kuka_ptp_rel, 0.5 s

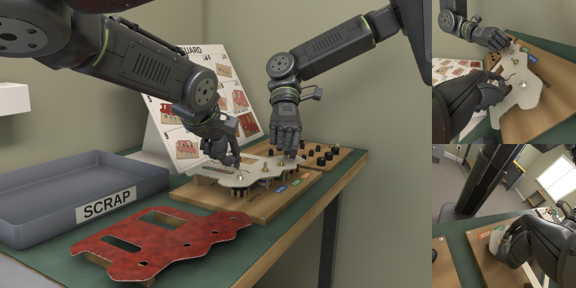R joints 81 30 -113 71 134 -73 -114, 464 -122 30, -5 5 -100, -76 65 7, 2, tips 15 29 90, 15 51 90, 6 36 57, -8 33 51, -17 33 46. L joints 73 43 -103 107 55 -31 9, 473 59 35, 14 0 -99, -38 92 -5, 0, tips 27 -66 80, 24 -93 102, 5 -33 54, -8 -32 50, -19 -32 46. Torso joints 793. Base. Camera -68 461 273, 78 -57 -26, -59 -81 1

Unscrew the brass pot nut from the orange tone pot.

R: PTP_REL {A1 2.28, A2 12.76, A3 -2.64, A4 16.34, A5 4.20, A6 27.62, A7 26.66}
R: GRIP(5.9)
R: SET_thumb({thumb_x -0.6, thumb_y -6.3, thumb_z 2.1})
R: SET_index({index_x -0.5, index_y 6.1, index_z 1.5})
R: SET_ring({ring_x 0.1, ring_y 0.0, ring_z 1.6})
L: PTP_REL {A1 -0.01, A2 0.09, A3 0.03, A4 0.14, A5 -0.11, A6 -0.04, A7 0.08}
L: GRIP(0.3)
L: SET_index({index_x 0.4, index_y -1.3, index_z -0.6})
